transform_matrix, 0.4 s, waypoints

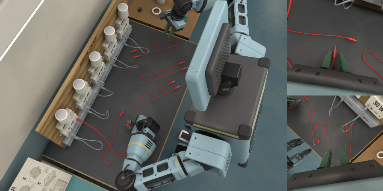R 401 -311 288, 16 23 -96, 83 -56 0, 24. L 419 170 28, 58 -1 -81, -1 -100 0, 24. Base. Camera 219 489 1446, 13 -34 -93, -92 -39 1
right matrix: 0.535 0.830 0.160 0.401 0.796 -0.558 0.235 -0.311 0.284 0.002 -0.959 0.288; gripper: 0.024
left matrix: 0.814 -0.013 0.580 0.419 -0.009 -1.000 -0.009 0.170 0.580 0.002 -0.814 0.028; gripper: 0.024
base: 0.000 0.000 0.000

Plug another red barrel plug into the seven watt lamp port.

right matrix: 0.535 0.830 0.160 0.400 0.796 -0.558 0.235 -0.311 0.284 0.002 -0.959 0.288
left matrix: 0.814 -0.013 0.581 0.422 -0.009 -1.000 -0.009 0.170 0.581 0.002 -0.814 0.013
